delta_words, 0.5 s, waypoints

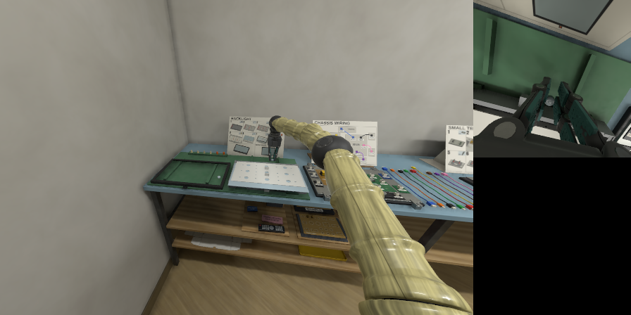R 238 481 935, 0 100 0, 99 0 -12, 17. Base. Head -8 27. Camera 544, 0 46 89, 100 0 0

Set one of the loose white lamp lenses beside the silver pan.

R down 26 away 1 tipaway 0 close 9 B500500500
